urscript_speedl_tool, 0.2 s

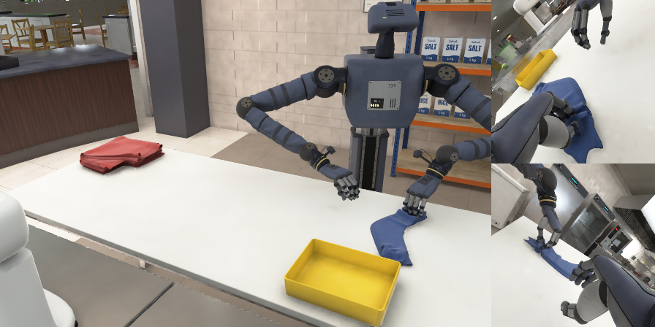R 348 726 1320, 31 88 -35, 58 -47 -66, 38, tips 15 20 124, 21 73 126, 4 73 125, -13 74 122, -28 76 109. L 561 764 1268, -6 100 -3, 86 7 51, 0, tips 17 -50 119, 21 -65 125, 3 -61 124, -12 -63 122, -28 -64 110. Base. Camera 783, -1 41 91, 100 4 0

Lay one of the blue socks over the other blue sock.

speedl(in_tool([0.000, 0.000, 0.000, 0.00, 0.00, 0.00]), a=5) # right
rq_move(153) # right
set_thumb([0.000, 0.000, 0.000]) # right
set_index([0.000, 0.000, 0.000]) # right
set_middle([0.000, 0.000, 0.000]) # right
set_ring([0.000, 0.000, 0.000]) # right
set_little([0.000, 0.000, 0.000]) # right
speedl(in_tool([-0.002, 0.005, 0.000, -0.04, -0.04, -0.02]), a=5) # left
rq_move(132) # left
set_thumb([-0.004, 0.121, 0.011]) # left
set_index([-0.001, -0.069, 0.005]) # left
set_middle([0.001, -0.056, 0.003]) # left
set_ring([0.000, -0.025, -0.004]) # left
set_little([0.004, -0.034, -0.004]) # left
set_base([0.000, 0.000, 0.00])
